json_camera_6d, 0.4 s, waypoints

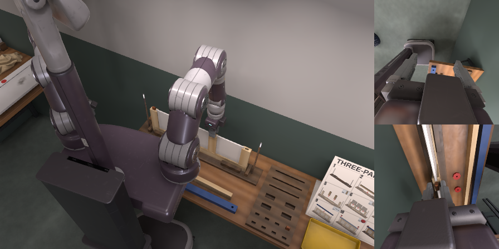R 119 35 1343, 2 63 78, -49 68 -54, 21. L -476 -22 1400, 2 63 78, 49 -68 54, 94. Base. Camera 1276, -2 -62 -78
{"right": {"position": [0.119, 0.035, 1.343], "rotation": [0.869, 0.377, -0.321, -0.495, 0.682, -0.538], "gripper": 0.021}, "left": {"position": [-0.476, -0.022, 1.400], "rotation": [-0.871, -0.370, 0.324, 0.491, -0.682, 0.542], "gripper": 0.094}, "base": [0.000, 0.000, 0.000]}

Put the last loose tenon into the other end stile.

{"right": {"position": [0.118, 0.026, 1.330], "rotation": [0.869, 0.377, -0.321, -0.495, 0.682, -0.538], "gripper": 0.021}, "left": {"position": [-0.475, -0.022, 1.401], "rotation": [-0.871, -0.370, 0.325, 0.491, -0.681, 0.543], "gripper": 0.094}, "base": [0.000, 0.000, 0.000]}
